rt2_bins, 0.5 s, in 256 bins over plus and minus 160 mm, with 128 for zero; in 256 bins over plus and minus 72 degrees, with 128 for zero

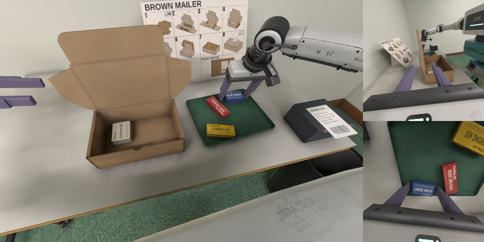R 515 -340 824, 25 -4 -97, 16 99 0, 91. L 521 253 982, -5 -98 -17, -100 5 0, 56. Base. Head -16 52. Camera 142 -21 1233, 59 -17 -79, -27 -96 0

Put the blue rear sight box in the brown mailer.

0 128 128 128 128 128 128 93 128 128 128 128 128 128 144 128 128 128 128 128
